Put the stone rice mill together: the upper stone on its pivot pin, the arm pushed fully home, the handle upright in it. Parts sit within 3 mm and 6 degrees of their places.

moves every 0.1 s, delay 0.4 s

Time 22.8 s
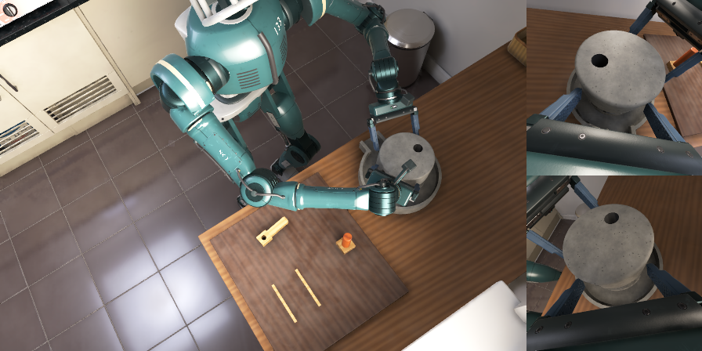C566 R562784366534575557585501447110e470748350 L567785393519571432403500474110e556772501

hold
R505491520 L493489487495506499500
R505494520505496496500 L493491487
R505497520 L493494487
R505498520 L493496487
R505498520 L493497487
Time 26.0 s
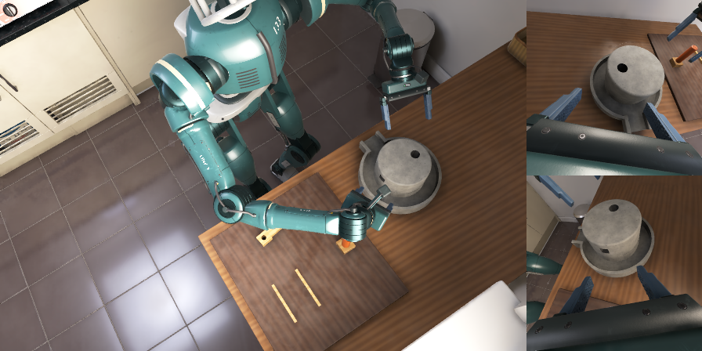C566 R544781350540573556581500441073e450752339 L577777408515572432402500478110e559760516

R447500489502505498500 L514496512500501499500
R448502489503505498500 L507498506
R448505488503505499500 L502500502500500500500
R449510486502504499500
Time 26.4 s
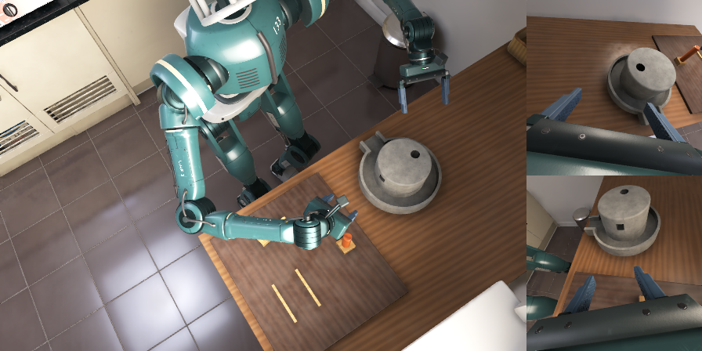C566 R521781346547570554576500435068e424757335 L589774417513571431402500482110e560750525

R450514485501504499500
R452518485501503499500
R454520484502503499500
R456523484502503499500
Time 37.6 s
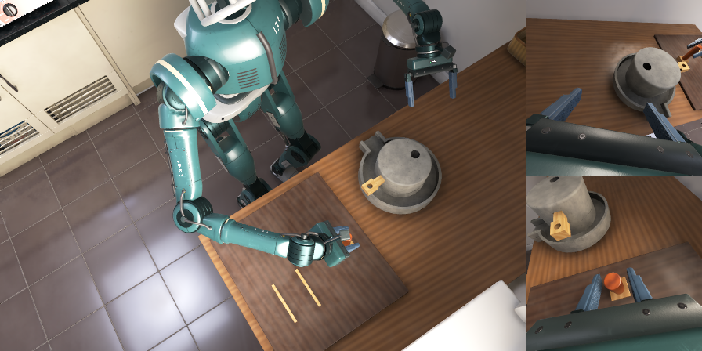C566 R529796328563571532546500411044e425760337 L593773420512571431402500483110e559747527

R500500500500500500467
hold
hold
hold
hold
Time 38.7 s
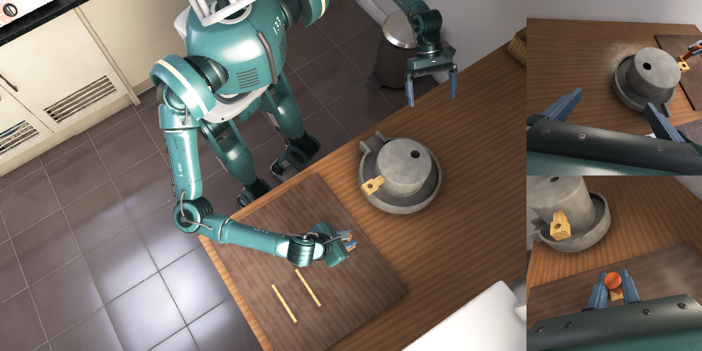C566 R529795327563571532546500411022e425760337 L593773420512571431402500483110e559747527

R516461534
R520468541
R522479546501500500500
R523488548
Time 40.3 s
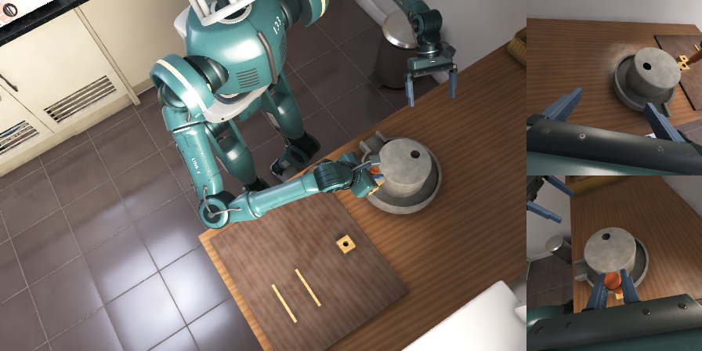C566 R548770364563570533545500411022e443756338 L593773420512571431402500483110e559747527

R500507498
R500508498
R500508499
R501510500
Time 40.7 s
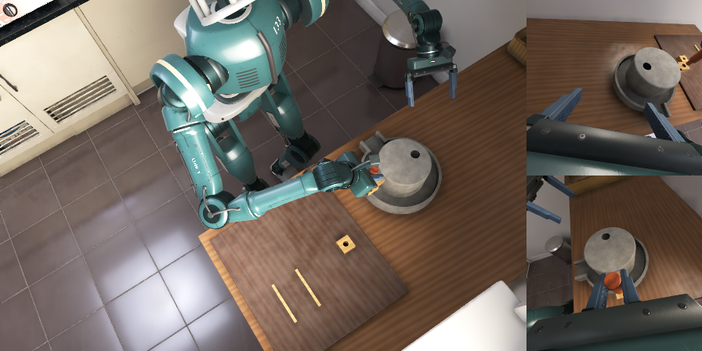C566 R548770365563570532545500411022e443756338 L593773420512571431402500483110e559747527

R501511500
R500510501
R500508500
R500505500
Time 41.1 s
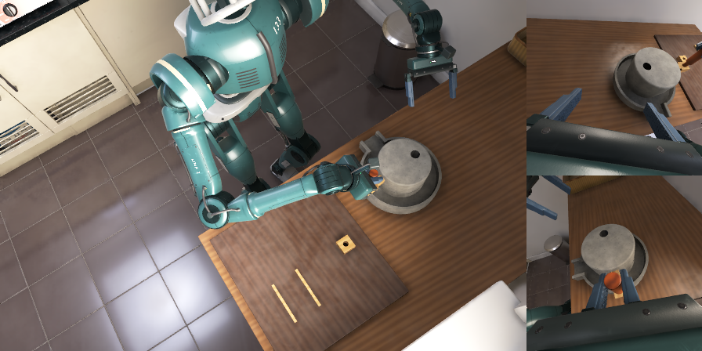C566 R548773364563570532545500411022e442757339 L593773420512571431402500483110e559747527

hold
R500501500
hold
R500501500500500500523
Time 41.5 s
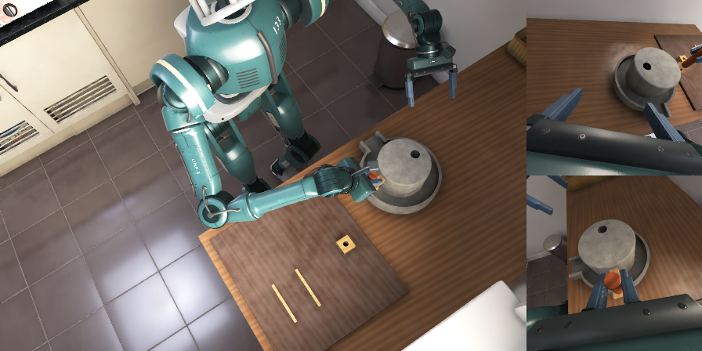C566 R548777364563570532545500411022e441759340 L593773420512571431402500483110e559747527

hold
hold
hold
hold
hold
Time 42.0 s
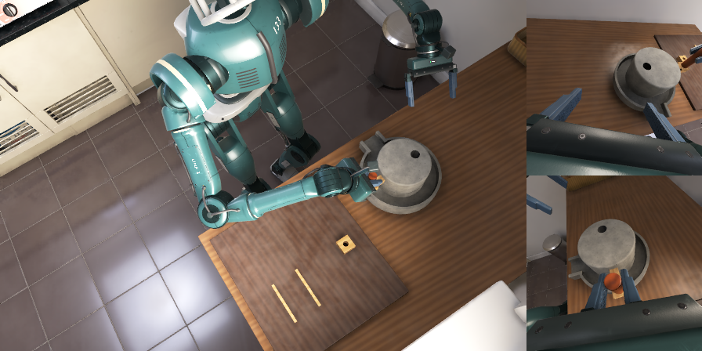C566 R548777364563570532545500411028e441759340 L593773420512571431402500483110e559747527

R499499500500500500534
R495496497
R488492493
R477484488
R468478484
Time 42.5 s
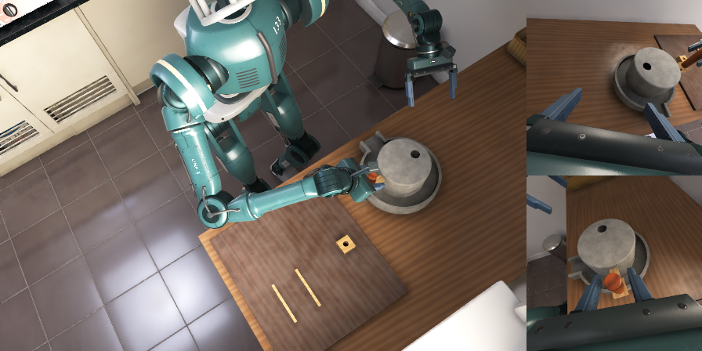C566 R548777364563570532545500411045e441759340 L593773420512571431402500483110e559747527

R464474481
R465475482
R473481486
R483488491
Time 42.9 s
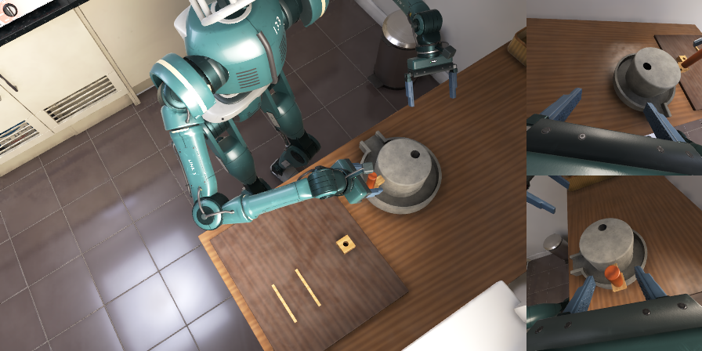C566 R543774361564570532545500410074e436758338 L593773420512571430402500483110e559747527

R492494496
hold
hold
hold
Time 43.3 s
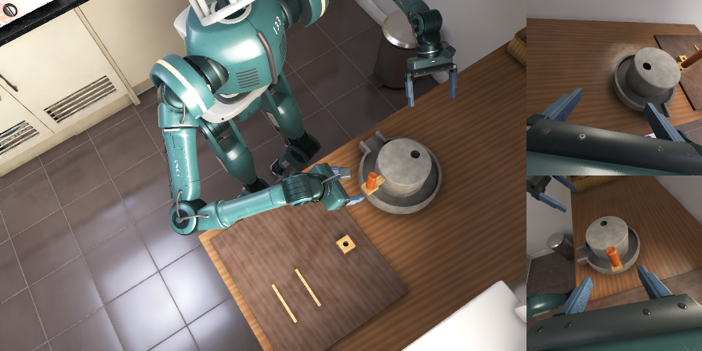C566 R529764354564570532544500410079e424753333 L593773420512571430402500483110e559747527

hold
hold
hold
hold
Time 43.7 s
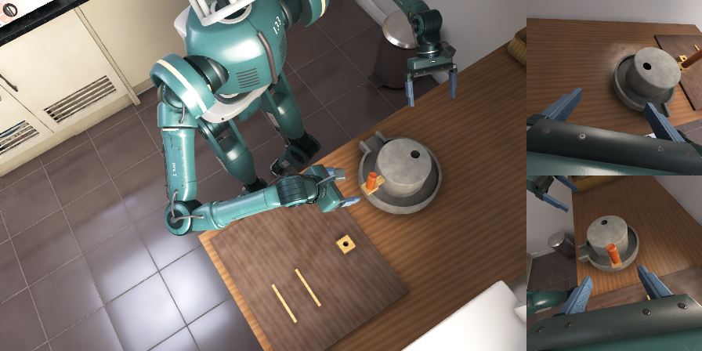C566 R526762353564570532545500411079e422752333 L593773420512571431402500483110e559747527

hold
hold
hold
hold
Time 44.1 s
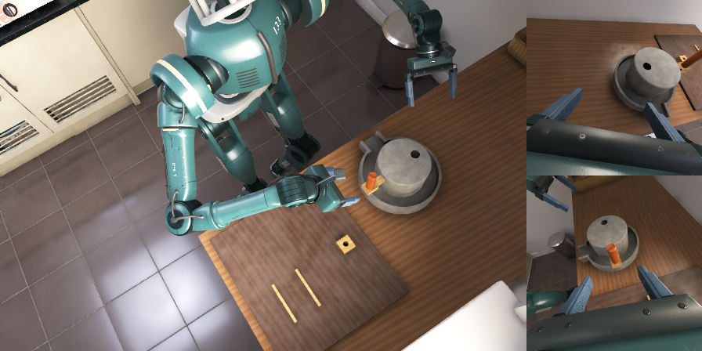C566 R527762353564570532545500411079e422752333 L593773420512571431402500483110e559747527

hold
hold
hold
hold
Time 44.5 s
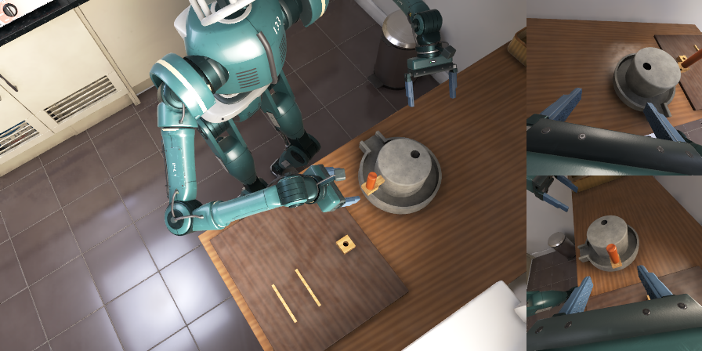C566 R527762353564570532545500411079e422752333 L593773420512571431402500483110e559747527

done
